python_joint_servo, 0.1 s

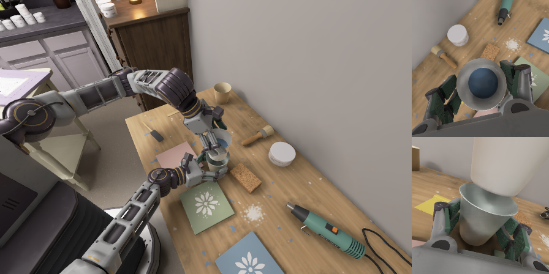R joints 82 -18 -111 69 -1 -42 -77, 572 412 41, 69 68 -26, 70 -71 2, 80. L joints 43 72 -23 118 65 -93 -137, 573 414 189, 50 9 -86, 18 -98 0, 86. Torso joints 300. Camera 645 44 672, -19 60 -78, 96 27 -2
right.servo_j([1.439, -0.306, -1.936, 1.202, -0.010, -0.725, -1.348])
right.gripper.move(0.080)
left.servo_j([0.746, 1.250, -0.400, 2.060, 1.139, -1.621, -2.398])
left.gripper.move(0.086)
torso.move(0.300)

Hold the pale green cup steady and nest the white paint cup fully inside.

right.gripper.move(0.078)
left.servo_j([0.741, 1.252, -0.399, 2.060, 1.139, -1.615, -2.398])
left.gripper.move(0.084)
